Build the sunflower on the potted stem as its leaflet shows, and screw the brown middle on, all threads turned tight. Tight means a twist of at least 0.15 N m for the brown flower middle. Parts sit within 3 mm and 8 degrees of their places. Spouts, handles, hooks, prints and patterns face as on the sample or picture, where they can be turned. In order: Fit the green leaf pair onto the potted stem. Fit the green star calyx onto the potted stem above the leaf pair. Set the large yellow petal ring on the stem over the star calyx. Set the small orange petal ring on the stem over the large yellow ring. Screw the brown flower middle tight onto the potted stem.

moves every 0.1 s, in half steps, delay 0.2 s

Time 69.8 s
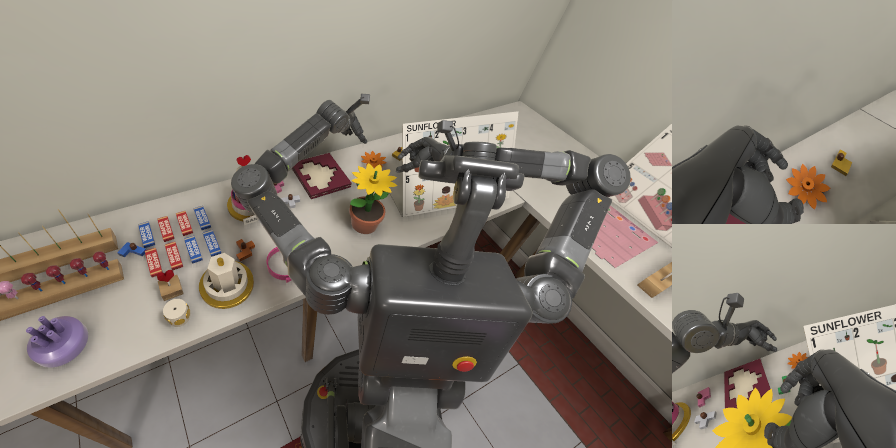C550 R561653435430571512519502598024t515520625i515574625m506544574r490540566l479539559e667630397 L541686502562578510517499401024t515480625i515426626m507457574r490460566l479461559e466666408

R508490498 L537588545503506495500
L534582532
R496500495 L525564516
L517542504
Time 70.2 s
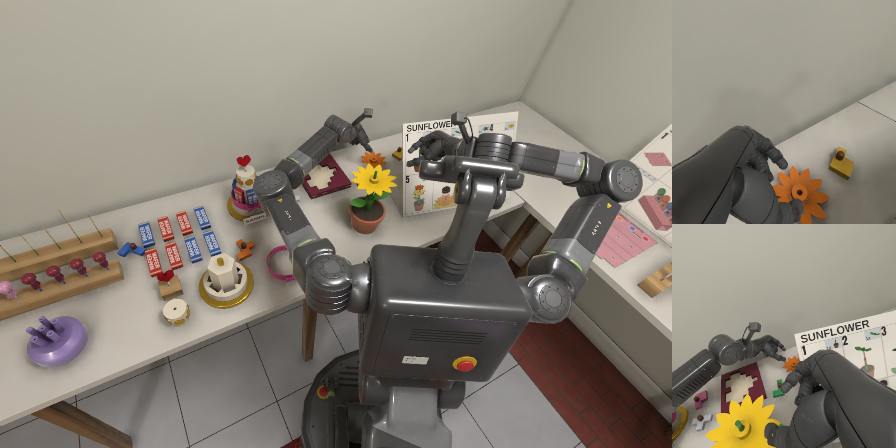C550 R564650436430571512519502598024t515520625i515574625m506544574r490540566l479539559e669630394 L549704512565576508513499401024t515480625i515426626m507457574r490460566l479461559e477675413

L508520495
hold
hold
hold
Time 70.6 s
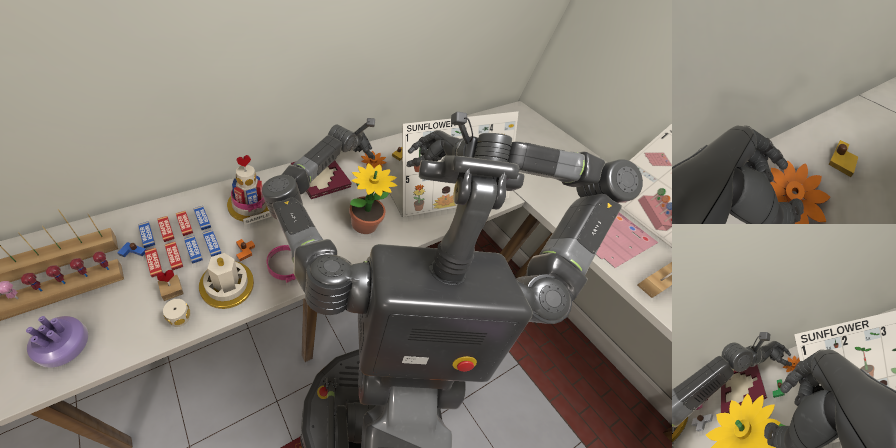C550 R564650436430571512519502598024t515520625i515574625m506544574r490540566l479539559e669630394 L551710513565576508513500401024t515480625i515426626m507457574r490460566l479461559e479678414

L503510495
L509522497
L514532497
L512530496e545516515
L509524494e542514513
